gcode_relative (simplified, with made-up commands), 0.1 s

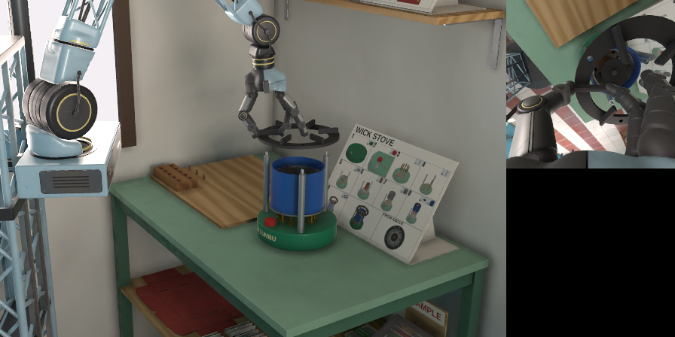R 580 213 1119, 9 0 -100, 100 -3 9, 48, tips 0 -37 175, 30 95 176, 0 35 178, -30 95 176. Base. Camera 386 -1726 1717, 7 94 -34, 100 -8 1

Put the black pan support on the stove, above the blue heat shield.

G91 G1 X0.2 Y-1.3 Z-7.7 A0.0 B0.0 C0.0 S33.6
